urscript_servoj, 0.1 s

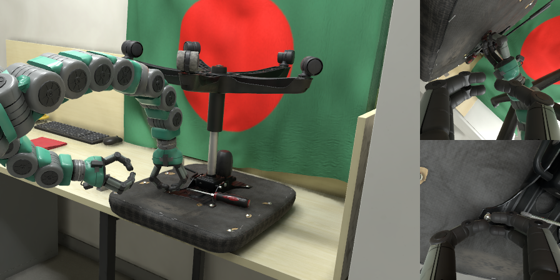R joints 0 21 6 11 -8 23 65, 805 -327 76, 12 -6 -99, 31 -95 10, 1, tips 0 -11 128, 12 9 131, -12 6 129. L joints -30 16 -12 30 5 -24 -114, 682 -267 157, 75 -65 -13, 57 53 63, 12, tips 0 15 129, 12 -14 130, -12 -14 130. Camera -406 -931 591, 90 36 -25, 39 -92 7
servoj([-0.0034, 0.3612, 0.0962, 0.1860, -0.1440, 0.3938, 1.1280]) # right
rq_move(253) # right
set_thumb([0.000, -0.011, 0.128]) # right
set_index([0.012, 0.009, 0.131]) # right
set_middle([-0.012, 0.006, 0.129]) # right
servoj([-0.5244, 0.2757, -0.2015, 0.5289, 0.0792, -0.4206, -1.9955]) # left
rq_move(230) # left
set_thumb([0.000, 0.015, 0.129]) # left
set_index([0.012, -0.014, 0.130]) # left
set_middle([-0.012, -0.014, 0.130]) # left

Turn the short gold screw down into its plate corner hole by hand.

servoj([-0.0505, 0.3625, 0.1277, 0.1824, -0.1674, 0.3937, 1.6521]) # right
rq_move(255) # right
set_thumb([0.000, -0.009, 0.127]) # right
set_index([0.012, 0.006, 0.129]) # right
